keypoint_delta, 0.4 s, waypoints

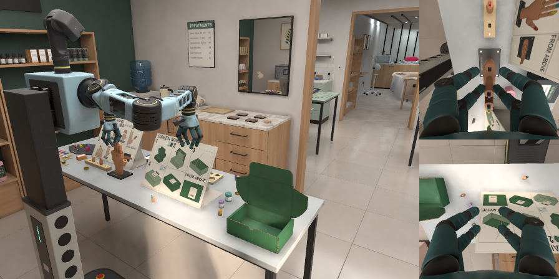R -94 401 1202, 0 100 0, -80 0 59, 31, tips 19 -24 131, 19 24 131, -19 24 131, -19 -24 131. L -571 519 1597, 0 100 -1, 60 1 80, 32, tips 19 24 131, 19 -24 131, -19 -14 134, -19 14 134. Base. Camera 1515, 0 30 95, 100 1 0

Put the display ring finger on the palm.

R500500500503500497496500503t500500500i500500499m500500499r500500499 L500505499502500501501501502m500513496r500486495 B500500500
